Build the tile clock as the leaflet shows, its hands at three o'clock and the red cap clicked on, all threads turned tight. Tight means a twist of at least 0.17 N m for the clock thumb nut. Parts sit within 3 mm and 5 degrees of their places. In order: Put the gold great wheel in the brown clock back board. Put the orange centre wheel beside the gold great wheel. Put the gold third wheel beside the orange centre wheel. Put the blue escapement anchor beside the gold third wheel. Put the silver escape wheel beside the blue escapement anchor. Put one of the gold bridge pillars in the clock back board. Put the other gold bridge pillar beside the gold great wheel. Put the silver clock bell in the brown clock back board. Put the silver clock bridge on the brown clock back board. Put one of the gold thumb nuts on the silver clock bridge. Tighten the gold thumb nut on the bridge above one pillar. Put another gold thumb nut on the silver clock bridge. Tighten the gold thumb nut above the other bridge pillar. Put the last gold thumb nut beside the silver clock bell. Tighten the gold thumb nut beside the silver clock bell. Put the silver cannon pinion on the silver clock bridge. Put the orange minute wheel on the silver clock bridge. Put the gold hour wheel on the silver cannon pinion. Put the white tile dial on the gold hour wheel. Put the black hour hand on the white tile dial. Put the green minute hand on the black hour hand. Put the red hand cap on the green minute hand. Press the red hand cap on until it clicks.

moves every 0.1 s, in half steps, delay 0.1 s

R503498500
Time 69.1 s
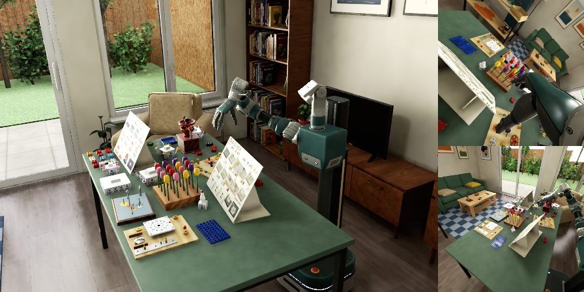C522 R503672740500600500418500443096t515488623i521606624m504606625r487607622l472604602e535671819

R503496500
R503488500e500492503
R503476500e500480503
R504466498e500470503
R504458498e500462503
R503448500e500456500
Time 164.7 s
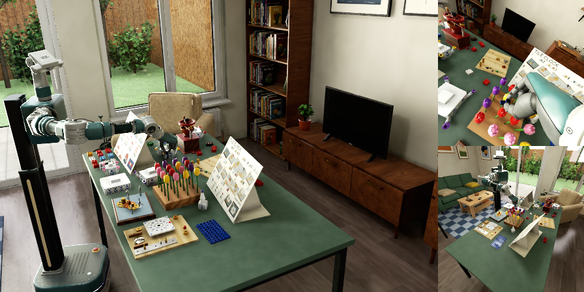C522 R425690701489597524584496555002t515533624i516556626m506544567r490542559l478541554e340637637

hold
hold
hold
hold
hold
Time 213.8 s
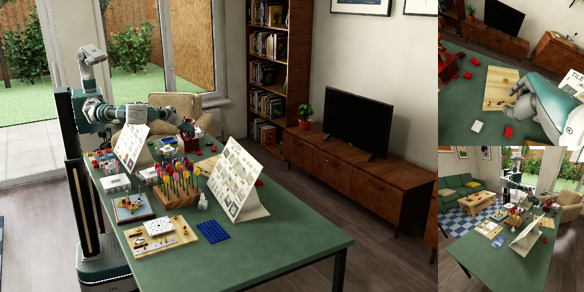C522 R447704775495597525596498529014t515526624i515567625m506543575r490540566l478539559e398633679

R516598540e540546557
R509604526e530552545
R504596512501502498500
R499580504
R497558500
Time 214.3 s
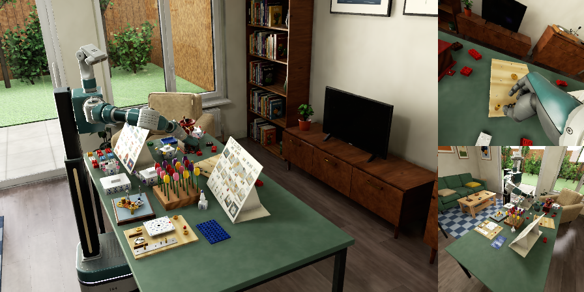C522 R451729784495597525597498526014t515526624i515567625m506543575r490540566l478539559e408645693

R497534500
R497514500
hold
hold
hold
hold
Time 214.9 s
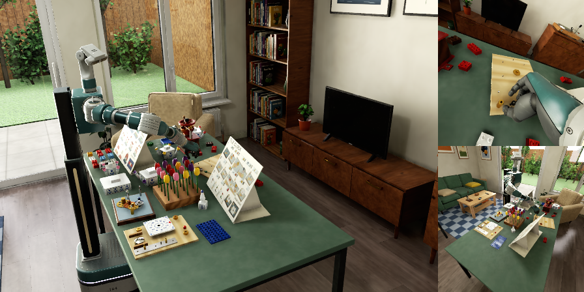C522 R451735783496597526597498525014t515526624i515567625m506543575r490540566l478539559e408651694

hold
hold
R496500499
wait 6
R497506505
R496516509
R495528514e507514517
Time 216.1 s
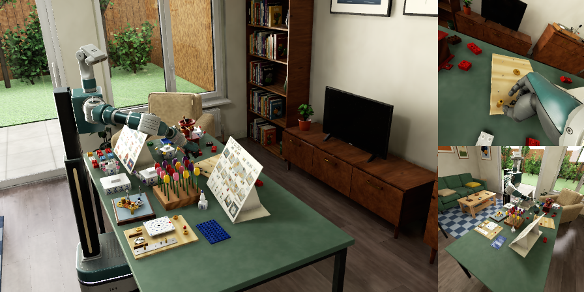C522 R451736783496597526597498525014t515526624i515567625m506543575r490540566l478539559e408651694

R493536517
R494530513
R495520507
R498508503
hold
